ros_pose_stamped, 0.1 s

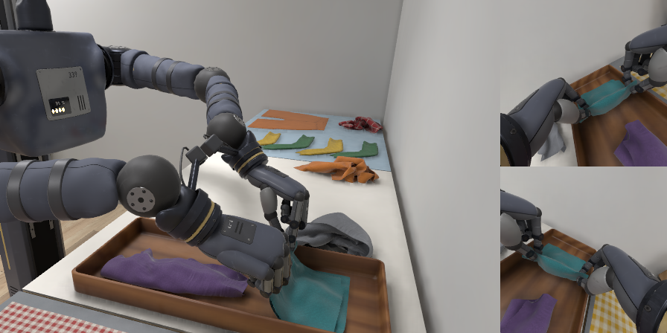R 742 -207 72, 15 31 -94, 96 19 21, 0, tips 16 38 123, 17 53 124, 7 45 63, -10 43 56, -22 42 51. L 725 -94 72, 23 -26 -94, -97 -10 -21, 0, tips 14 -39 126, 16 -53 126, 6 -45 63, -10 -42 56, -22 -42 51. Base. Camera 888 -612 401, -39 86 -34, 90 43 4
right_pose: {position: {x: 0.7425, y: -0.2073, z: 0.0715}, orientation: {x: -0.614, y: -0.769, z: -0.170, w: 0.039}}
right_gripper: {position: 0.0000}
right_thumb: {thumb_x: 0.0156, thumb_y: 0.0378, thumb_z: 0.1230}
right_index: {index_x: 0.0166, index_y: 0.0534, index_z: 0.1239}
right_middle: {middle_x: 0.0069, middle_y: 0.0449, middle_z: 0.0630}
right_ring: {ring_x: -0.0100, ring_y: 0.0429, ring_z: 0.0559}
right_little: {little_x: -0.0219, little_y: 0.0419, little_z: 0.0507}
left_pose: {position: {x: 0.7251, y: -0.0944, z: 0.0718}, orientation: {x: 0.721, y: -0.670, z: 0.176, w: 0.014}}
left_gripper: {position: 0.0000}
left_thumb: {thumb_x: 0.0143, thumb_y: -0.0391, thumb_z: 0.1256}
left_index: {index_x: 0.0165, index_y: -0.0527, index_z: 0.1260}
left_middle: {middle_x: 0.0064, middle_y: -0.0453, middle_z: 0.0625}
left_ring: {ring_x: -0.0100, ring_y: -0.0425, ring_z: 0.0560}
left_little: {little_x: -0.0219, little_y: -0.0417, little_z: 0.0509}
base: {forward: 0.0000, left: 0.0000, turn_left: 0.000}

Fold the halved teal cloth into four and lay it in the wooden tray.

right_pose: {position: {x: 0.7530, y: -0.2050, z: 0.0824}, orientation: {x: -0.612, y: -0.769, z: -0.182, w: 0.032}}
right_gripper: {position: 0.0002}
right_thumb: {thumb_x: 0.0167, thumb_y: 0.0506, thumb_z: 0.1183}
right_index: {index_x: 0.0186, index_y: 0.0418, index_z: 0.1192}
right_middle: {middle_x: 0.0068, middle_y: 0.0450, middle_z: 0.0631}
right_ring: {ring_x: -0.0104, ring_y: 0.0425, ring_z: 0.0559}
right_little: {little_x: -0.0212, little_y: 0.0411, little_z: 0.0514}
left_pose: {position: {x: 0.7358, y: -0.0922, z: 0.0837}, orientation: {x: 0.718, y: -0.670, z: 0.188, w: 0.002}}
left_thumb: {thumb_x: 0.0167, thumb_y: -0.0612, thumb_z: 0.1175}
left_index: {index_x: 0.0204, index_y: -0.0309, index_z: 0.1165}
left_middle: {middle_x: 0.0064, middle_y: -0.0445, middle_z: 0.0631}
left_ring: {ring_x: -0.0101, ring_y: -0.0426, ring_z: 0.0558}
left_little: {little_x: -0.0216, little_y: -0.0419, little_z: 0.0511}
